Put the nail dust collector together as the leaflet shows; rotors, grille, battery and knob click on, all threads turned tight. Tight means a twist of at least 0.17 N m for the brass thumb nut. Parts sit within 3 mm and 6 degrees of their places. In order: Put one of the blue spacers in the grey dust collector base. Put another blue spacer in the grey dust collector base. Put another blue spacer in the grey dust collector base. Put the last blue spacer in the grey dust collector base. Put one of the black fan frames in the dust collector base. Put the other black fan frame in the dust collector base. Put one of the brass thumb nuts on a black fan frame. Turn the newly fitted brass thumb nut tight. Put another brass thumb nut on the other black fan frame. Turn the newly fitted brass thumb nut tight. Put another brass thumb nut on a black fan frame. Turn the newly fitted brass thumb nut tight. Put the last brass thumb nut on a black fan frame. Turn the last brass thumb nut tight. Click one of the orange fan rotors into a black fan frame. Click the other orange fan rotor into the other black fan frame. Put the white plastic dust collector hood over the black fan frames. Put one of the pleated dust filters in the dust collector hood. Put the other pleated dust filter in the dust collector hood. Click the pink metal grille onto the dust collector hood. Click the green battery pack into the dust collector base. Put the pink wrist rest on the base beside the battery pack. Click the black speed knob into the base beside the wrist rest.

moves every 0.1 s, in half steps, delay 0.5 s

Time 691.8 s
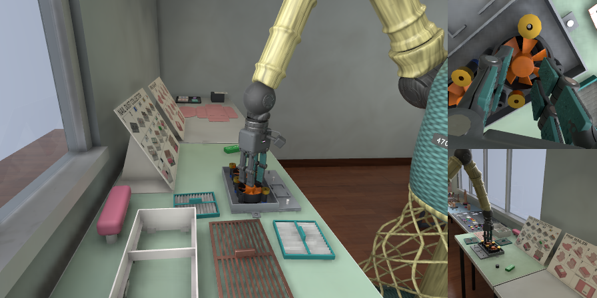C521 R528582421500600500427500432034e577417445

R500500498
hold
R500500498
hold
hold
R499482496500500500490
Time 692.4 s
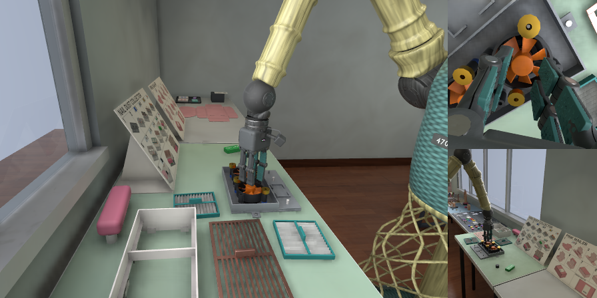C521 R528582421500600500427500432034e577417445

R491466489500496500500
R476466467500488500500
R460476445500480500500
R447486427500472500500e477520487
R441492420500470500500e468530484
R440496418500470500500e466536480
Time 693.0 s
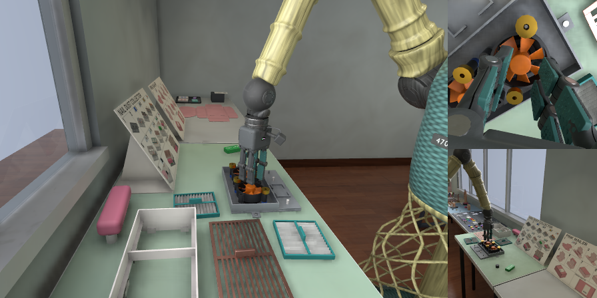C521 R527580420500600500427500431029e578416445

R442496418500468502500e466538480
R440494418500468502500
R440494416500470500500
R440496416500468500500
R440496418500468502500
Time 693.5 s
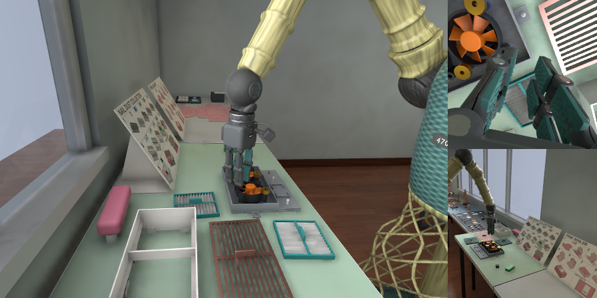C521 R513575401501600500447501415024e573421441

R440494418498470502500
R442494418498470502500e463556475
R440496418500468502500
R441498420500470502500
R449506427500474500500
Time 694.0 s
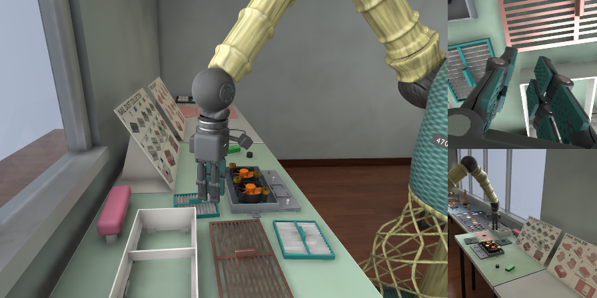C521 R495573378501600501475501403024e563433434

R457514442500478500500
R474526465498486502500
R490530485498494502500
R499520496
hold
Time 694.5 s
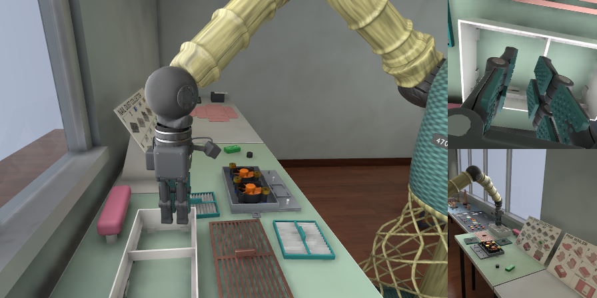C521 R479573357501600501503501400024e554450425

hold
hold
hold
hold
R500498504
